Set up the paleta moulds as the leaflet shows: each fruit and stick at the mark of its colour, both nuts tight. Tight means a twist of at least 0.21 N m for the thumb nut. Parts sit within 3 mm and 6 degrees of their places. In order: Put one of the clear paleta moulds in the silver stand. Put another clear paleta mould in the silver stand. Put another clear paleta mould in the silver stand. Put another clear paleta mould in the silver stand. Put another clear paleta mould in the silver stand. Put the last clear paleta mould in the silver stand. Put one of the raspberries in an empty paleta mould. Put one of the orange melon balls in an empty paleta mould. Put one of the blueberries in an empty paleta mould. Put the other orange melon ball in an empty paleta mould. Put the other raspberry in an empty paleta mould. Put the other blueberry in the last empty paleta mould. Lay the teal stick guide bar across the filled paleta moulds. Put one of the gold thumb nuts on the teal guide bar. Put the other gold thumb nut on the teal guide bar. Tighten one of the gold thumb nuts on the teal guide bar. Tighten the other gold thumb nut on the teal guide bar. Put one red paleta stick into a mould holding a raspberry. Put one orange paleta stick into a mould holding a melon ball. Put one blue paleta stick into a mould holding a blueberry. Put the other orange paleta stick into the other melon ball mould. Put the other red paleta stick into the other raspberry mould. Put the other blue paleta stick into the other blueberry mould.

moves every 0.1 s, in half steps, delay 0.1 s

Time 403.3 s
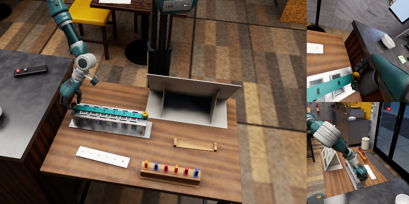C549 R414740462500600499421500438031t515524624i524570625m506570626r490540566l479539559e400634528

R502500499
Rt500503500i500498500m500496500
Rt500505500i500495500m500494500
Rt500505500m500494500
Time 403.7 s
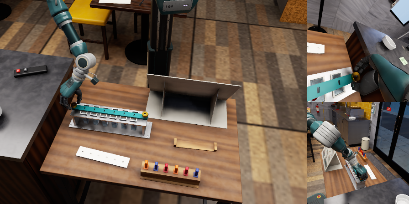C549 R414740461501600498422499438028t515526625i524569625m506568626r490540566l479539559e400634528

R501498502500504500500t501500500i500495500m500495500
R501498502500510500500t501507498i499498499m500496498
R503500501499534498500t502522493i498492497m500490495r500500498l500500498
R503500501500562500500t503534486i498487495m499485492r500500497
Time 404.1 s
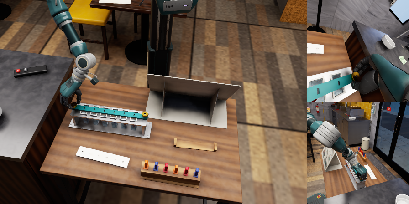C549 R414740461501600498419500442022t515527624i524565625m506564626r490540566l479539559e400635526

R502498499500590500500i498486496r500500497l501500497
R500498500500606500500r500500497e523522426
R498498501500616500500t505531488r500500497l501501498
R498498501503618501500t505529489m500486495r500500497l500500498
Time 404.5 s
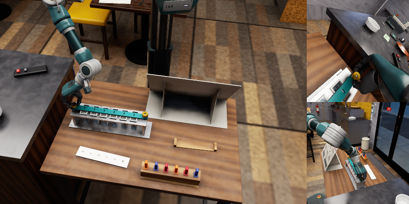C549 R414740461501600497400501492018t514530624i524563625m505563625r490540562l479539556e403638517

R499498503503620501500t505527490i498489496m500488495r500500497l500500498
R499498503500620500500t505523492i498491497m500489496l500500498e525512451
R501498502500620500500t505521493i499493497m500491496r500501497l500501498
R501498502500618500500t505519494i499494498l500501498
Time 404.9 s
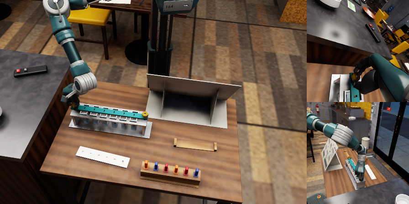C549 R414740461500600498427502568019t513529624i524563625m505563625r490540559l479540554e408642505

R501498504500618500500t504517495m500492497
R499498504500620500500t504518494i498492498m500490496r499501499l500501499
R499498504499620498500t503521493i498490497m500489496
R499498504499620498500t504523492r499501499l500501499
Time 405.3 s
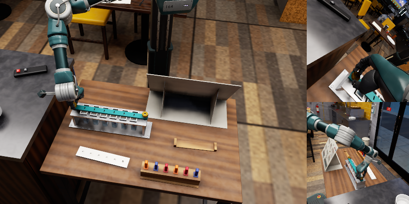C549 R414740461500600499501501600020t514529624i524564625m505564625r490541557l479541552e410644501

R501498504498618501500i499489497m500489495r500502499
R501498504498618501500
R501498504498618501500t503523492
R501498504499614498500
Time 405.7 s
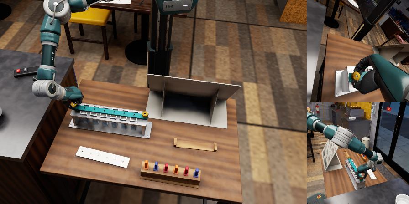C549 R414740461500600499581501559019t515529624i524564625m506563625r490543556l478542551e406643510

R501498504499600498500
R501498504498580501500
R501498504498548501500t504522493i498491497m500490496
hold
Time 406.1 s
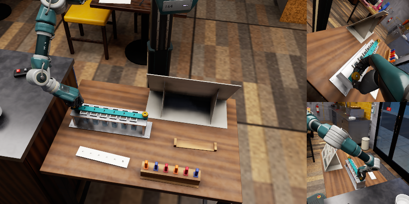C549 R413740461500600499600500499019t514529624i524563625m506563625r490543556l478542551e402639519

R501498502
hold
Rt503516495i499493498m500493497
R501498504500498500500t501505499i499498499m500497499
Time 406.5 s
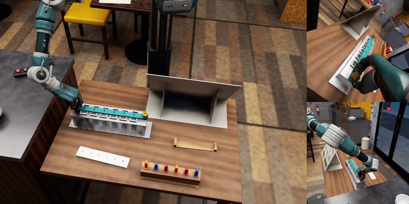C549 R413740461500600499600500496019t514529624i524564625m506563625r490543556l478542551e402639519

R503498503500490500500t500499500i500501500m500501500
R503498501500464500500t500499500i500501500m500501500
R501498502498436501500t500499500i500501500m500502500e517520452
R503498501498410501500t500498500i500502500m500502500
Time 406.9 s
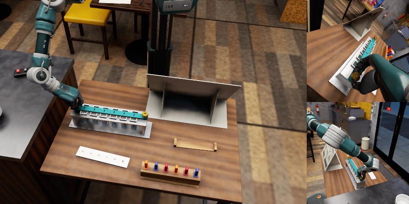C549 R413740461501600499599500512023t514527624i524566625m506566625r490543556l478542551e404641515

R503498501501394502500t499497500i500503500m500503500
R503500503501386502500i500503500
R503498503501382502500t500498500i500501500r500498502l500499502
R501498504501382502500t501499500i500501500m500501500r500499504l500499503
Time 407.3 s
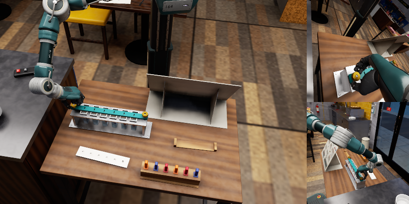C549 R413740461501600498565501576029t514524624i524569625m506569625r490543556l478542551e408644505

R501498504501382502500r500497504l501498506
R501498504501382502500r500499506l500499504
R503498501501382502500r500500504l500500503e504490488
R503500501501382502500r500500504l500500502
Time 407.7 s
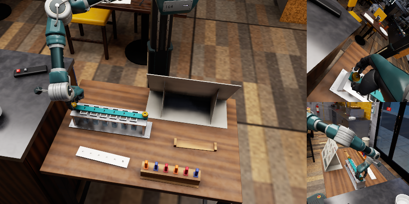C549 R413740461501600498488502599031t515524624i524569625m506569625r490540562l478540556e410643502

R503500501500382500500
R503500503500382500500r500500502l501500501
R503498503500382500500l501500501
R503498503498384501500r500500501
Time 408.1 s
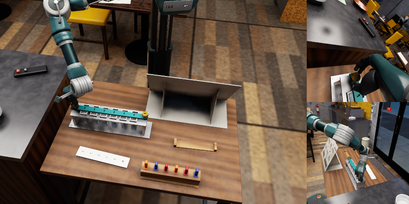C549 R414740461501600498418502557031t515524624i524570625m506569625r490541565l478540558e407641507

R501498504498384501500
R503500503498384501500l500499501
R503500503498388501500
R503500503498402501500
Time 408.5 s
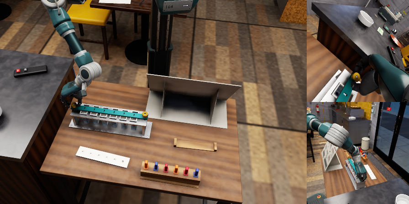C549 R414740461501600499402501479031t515524624i524570625m506569625r490540566l479539559e401637520

R501498504498422501500
R501498504500454500500
hold
hold
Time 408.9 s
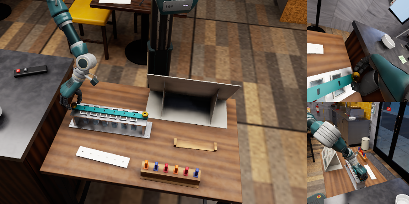C549 R414740461500600499421500438031t515524624i524570625m506569625r490540566l479539560e400635528

hold
hold
hold
R500498500
hold
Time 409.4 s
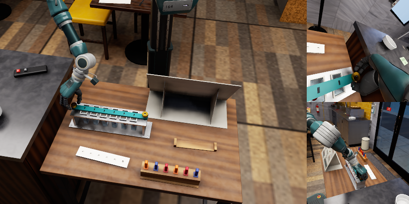C549 R414740461501600499422500438031t515524624i524570625m506569625r490540566l479539560e400634528

hold
R501500502
hold
Rt500503500i500498500m500497500
Rt500505500i500496500m500495500
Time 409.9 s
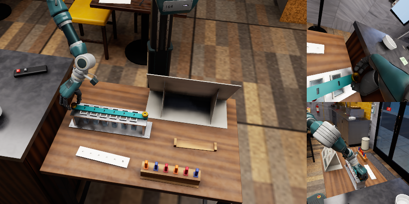C549 R414740461501600499422500438030t515524624i524569625m506569625r490540566l479539560e400634528

Rt500502500
R503498501498504501500t500499500i500496500m501495500
R503498501498510501500t500501500i500498500m501500500
R503498501500534500500t501516496i499494498m500494497r500500499l500500499
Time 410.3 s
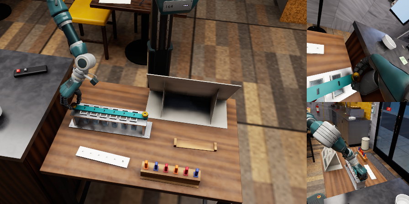C549 R414740461501600498420499440025t515524625i524564625m507564626r490540566l479539560e400635527

R503500501500562500500t503531490i498489496m499488494r500500497l501500497
R502500499500588500500t503530489i498488496m499487494
R500498500500606500500t505531488i498488496m499486494r500500497l501501497e523520426
R500498500500616500500t506532486i498487495m499485493r500500497l501501497
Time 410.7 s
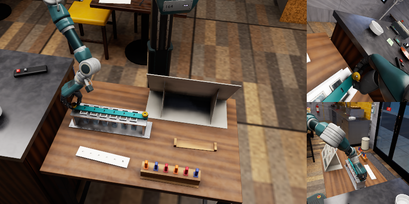C549 R414740461501600498400501491019t513529624i524563624m506563624r490540563l479539556e403638516

R500498500500620500500t506532487
R498498501502620499500t506529488i498488496m500486494r500500497l500500498
R498498501502620499500t506527490i498489497m500487495l500500498e526512448
R500498500500618500500t506525491i498490497m500488495r500501497l500500498
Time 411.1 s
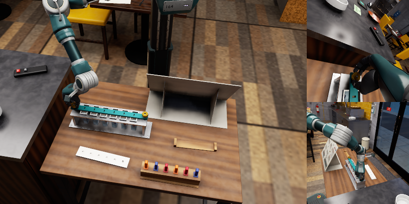C549 R414741461501600498427502568018t513529624i524562624m506563624r490540559l479540553e408642505

R500498500501618502500t506523492i498491497m500489496l500501498
R499498503500620500500t506520493i498492497m500490496
R499498503500620500500t505519494r499501499
R499498503500620500500t505518494m500491496r499501499l500501499
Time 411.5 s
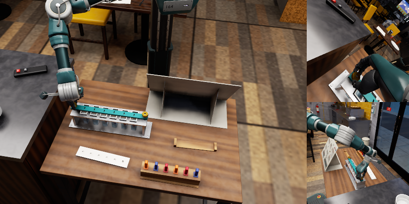C549 R414741461500600498490502600019t514529624i524563625m506563625r490541557l479541552e410643501

R499498503498620501500t504519494m500490496
R499498503498620501500t504521493i498490497r500501499
R499498503497618499500i498489496m500489495
R499498503497618499500t504522492r500501499
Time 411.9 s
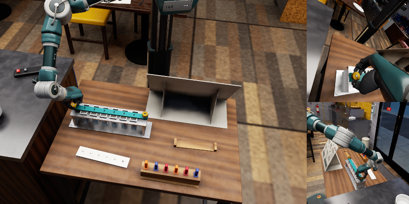C549 R414741461500600499574501567019t515529624i524564625m506563625r490542556l478542551e408645507

R499498503498614501500
R499498503500600500500t503523492i498488496m500489495
R501498502500580500500t503524491m500488495
R501498502498548501500t503525491i498487496
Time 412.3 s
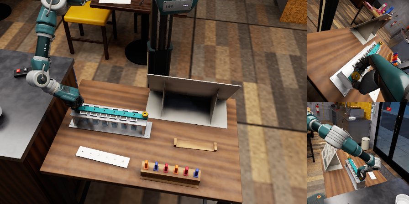C549 R413741461500600500600500505019t515529624i524564624m506563624r490543556l478542551e403640517

R501498502498520501500m499488495
hold
hold
R501498502498496501500t501512497i499494499m500494498
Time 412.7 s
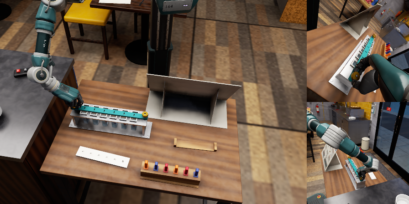C549 R413741461500600499600500496019t515529624i524564625m506563624r490543556l478542551e402639519

R501498502500488500500t500499500i500499500m501500500
R501498502500464500500i500501500m501501500
R501498502500438500500t500499500i500501500m500501500e518518455
R501500502498412501500t500498500i500501500m500501500
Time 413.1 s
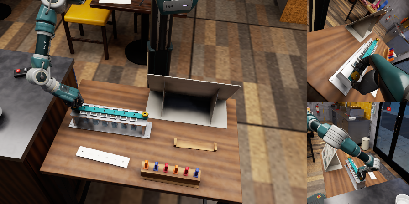C549 R413740461501600499598500519023t515527624i524566625m507565625r490543556l478542551e404641515

R501498502501394502500t500497500i500502500m500502500
R502500506501384502500i500502499m500503499
R501498504501382502500
R503498503501382502500i500500499
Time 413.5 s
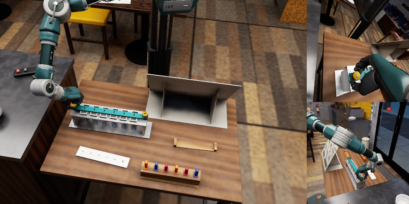C549 R413741461501600498556501583029t515525624i524569624m506568624r490543556l478542551e409645505

R503498501501384502500t500499500i500499500r500499501l500499501e517496469
R503498503501384502500r500499502
R503498501501382502500i500500501m500500501r500500503l500499503
R503498503501382502500i500501501m500501501r500499503
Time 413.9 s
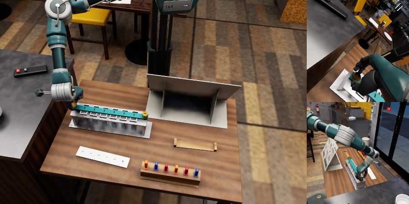C549 R413741461501600498477502597029t515524624i524568625m506569624r490542558l478541552e410643501

R503500503500382500500l501498503
R503500503500384500500r500497504l501499505
R503500503498384501500i499501500
R503498501498384501500r500499503l500500503
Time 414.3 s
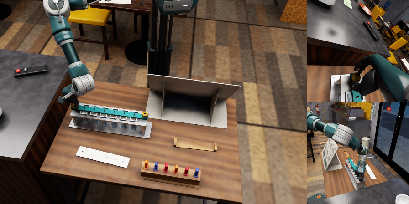C549 R413741461501600498413502549030t515524624i524569625m506570625r490539562l479539557e407641507

R503498503498382501500r500500502l500500502
R503498503498384501500
R503500503498388501500r500501501
R503500503500402500500r500501501
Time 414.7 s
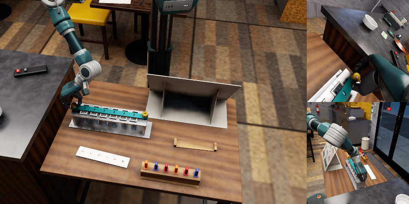C549 R414740461501600498405500470031t515524624i523570625m506570625r490539564l478539559e401637520

R501498504500422500500r500501501
R501498504498454501500r500501501
hold
Rr500500501
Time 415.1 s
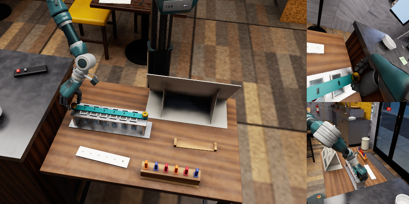C549 R414740461501600498422499437031t515524624i523570625m506570625r490540565l478539559e400634527

hold
Rt500502500i500497500m500498500
Rt500504500i500495500m500495500
R501498502500502500500
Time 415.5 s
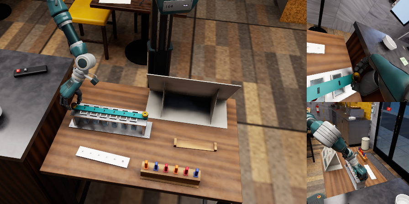C549 R414740461501600498422499437027t515525624i523567625m506568625r490540566l478539559e400634527

R501498502500504500500t500499500i500495500m500495500
R501498502500510500500t500503499i500499499m500499499
R501500502500534500500t501518495i499492498m500493497r500500498l500500498
R503500501500562500500t503533488i498486495m499487494r500500497l501500497
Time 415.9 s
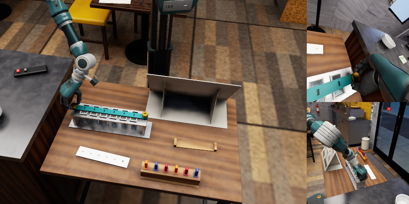C549 R414740461501600498416500446021t515527624i523564625m506563624r490540566l478539559e400635526

R502498499500590500500t504537484i498483494m499484493r500500497
R500498500500606500500i498483493r500500497l501501497e523522426
R500498500500616500500t505536484i497482493m500484493r500500497
R499498498500618500500t505533486i497484494m500485493r500500497l500500498
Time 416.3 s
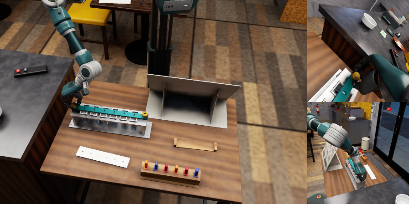C549 R414740461501600497401501512018t513529624i524562625m506563624r490540562l479540555e404639513

R500498500502620499500t506530488i497486495m499486494r500500497l500500498
R500498500502620499500t506527490i498488496m499488495l500500498e526512448
R500498500500620500500t506524492i498490497m499490496r500501497l500501498
R500498500500620500500t505522493i499490497l500501498
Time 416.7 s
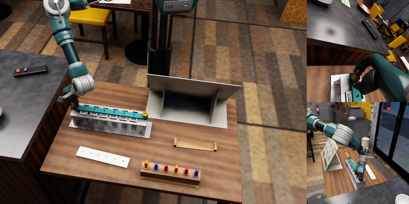C549 R414741461501600498434502575019t513529624i524562625m506563624r490540559l479540553e408642505

R501498502500620500500t506520494i499491497m500491496
R501498502500618500500t505518494r499501499l500501499
R500498500500618500500t505518495i498491497m500491497
R498498501500620500500t504519494i498490497r500501499
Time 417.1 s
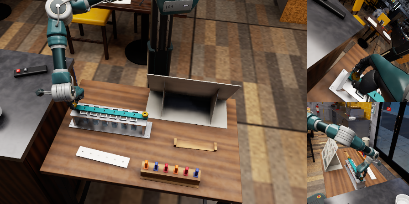C549 R414741461500600499510501599019t515529624i524563625m506563624r490541557l478541551e410644501

R499498503498620501500t504520494i498489496m500490496r500502499
R499498503498620501500
R499498503498618501500
R501498502497614499500
